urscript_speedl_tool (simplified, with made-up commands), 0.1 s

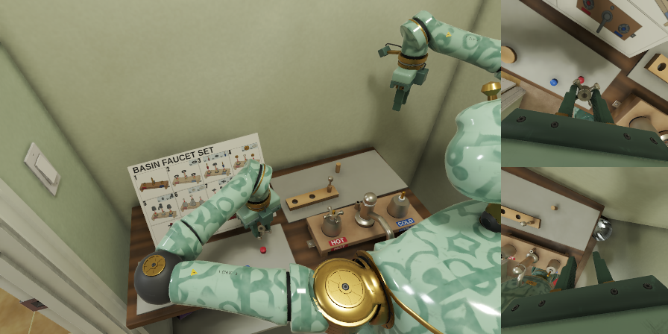R 389 535 771, 1 100 0, 65 -1 76, 32. L -44 718 484, 0 100 0, 84 0 54, 29. Base. Camera 1675, -7 70 71, 99 10 0

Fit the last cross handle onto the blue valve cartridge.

right: speedl(in_tool([0.000, 0.000, 0.000, 0.00, 0.00, 0.00]), a=5)
right: rq_move(182)
left: speedl(in_tool([-0.071, 0.161, -0.150, 0.01, 0.01, -0.23]), a=5)
left: rq_move(211)
set_base([0.000, 0.000, 0.00])
